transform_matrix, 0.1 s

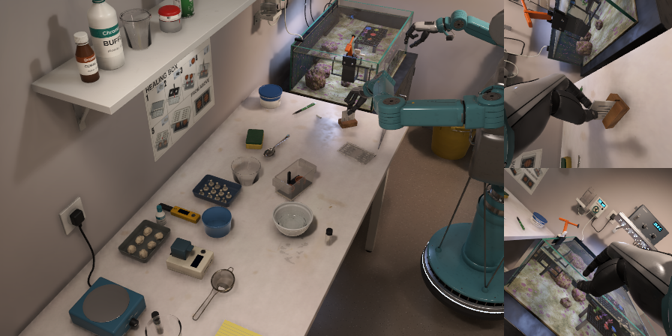R 626 -333 197, 43 15 -89, 84 30 46, 4, tips 15 33 124, 16 61 125, 7 43 74. L 650 120 67, 26 37 -89, -82 57 0, 0, tips 15 -38 125, 17 -54 126, 7 -44 74. Base. Camera -218 1809 1288, 49 -60 -63, -78 -63 -2
right matrix: -0.337 0.838 0.430 0.626 0.942 0.299 0.155 -0.333 0.001 0.457 -0.889 0.197; gripper: 0.004; thumb: 0.015 0.033 0.124; index: 0.016 0.061 0.125; middle: 0.007 0.043 0.074
left matrix: -0.505 -0.823 0.260 0.650 -0.734 0.568 0.372 0.120 -0.454 -0.003 -0.891 0.067; gripper: 0.000; thumb: 0.015 -0.038 0.125; index: 0.017 -0.054 0.126; middle: 0.007 -0.044 0.074
base: 0.000 0.000 0.000

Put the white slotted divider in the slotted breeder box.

right matrix: -0.337 0.838 0.430 0.626 0.942 0.299 0.156 -0.333 0.002 0.457 -0.889 0.197; gripper: 0.005
left matrix: -0.505 -0.823 0.260 0.650 -0.734 0.568 0.372 0.120 -0.454 -0.003 -0.891 0.066; thumb: 0.016 -0.045 0.122; index: 0.018 -0.046 0.122; middle: 0.007 -0.044 0.071
